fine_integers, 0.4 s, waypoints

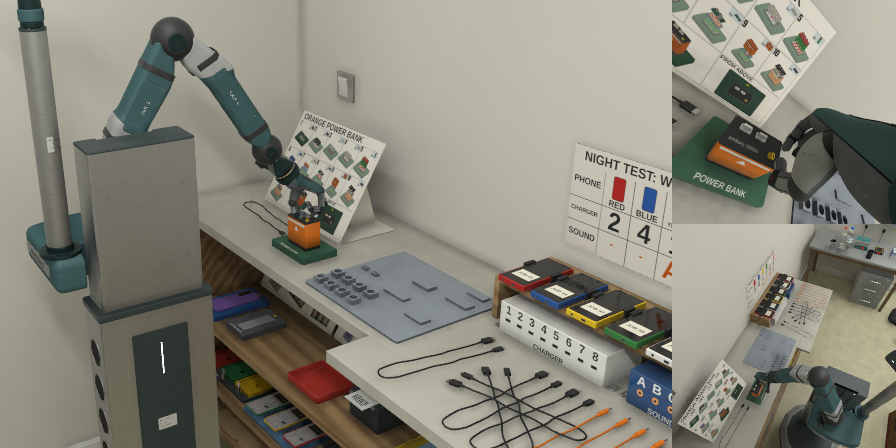R -6 -482 111, 0 0 -100, -17 -99 0, 5, tips 17 32 107, 18 61 108, 6 43 74. Base. Camera -1819 604 960, 78 -50 -38, -54 -84 0
-629,-48201,11065,31272,-2682,35,525,1744,3214,10652,1827,6143,10803,642,4336,7428,0,0,0

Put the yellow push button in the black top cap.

-134,-48378,9882,31300,-2523,41,518,1750,3236,10590,1824,6153,10809,641,4339,7442,24,0,2
